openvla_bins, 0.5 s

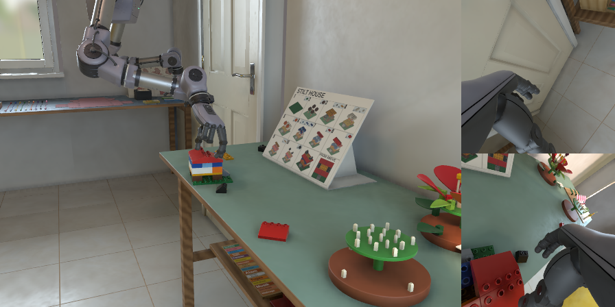R -68 -11 1236, -20 97 16, 74 26 -63, 75, tips 15 2 124, 25 92 126, 5 92 125, -11 40 66, -27 37 59. L -282 -280 2096, -49 77 41, -87 -43 -25, 96, tips 15 12 123, 26 -105 124, 5 -106 125, -16 -106 122, -39 -101 104. Base. Camera 428, 0 -97 -26

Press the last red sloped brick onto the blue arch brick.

130 163 84 148 77 88 200 128 128 128 128 128 128 128 128 128 128 128 128 128 128 128 128 128 128 128 128 128 255 128 128 128 128 128 128 128 128 128 128 128 128 128 128 128 128 128 128
